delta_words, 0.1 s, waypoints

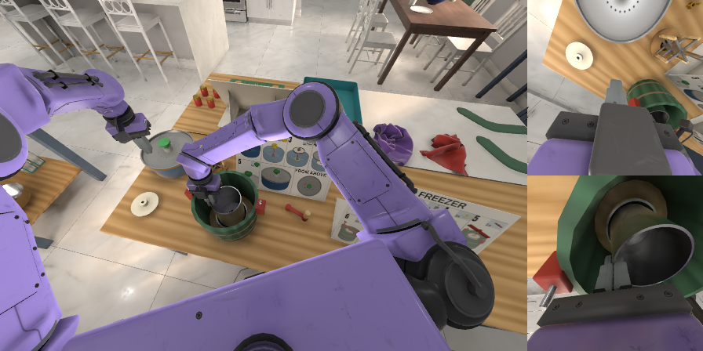R -187 590 263, 2 98 -18, 100 -4 -7, 6. L -396 458 400, 0 100 0, 96 0 27, 0. Base. Head -16 58. Camera 739, 0 84 54, 100 0 0

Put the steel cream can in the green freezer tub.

R right 0 open 22 L up 1 near 1 tipaway 0 B500500500 E502500
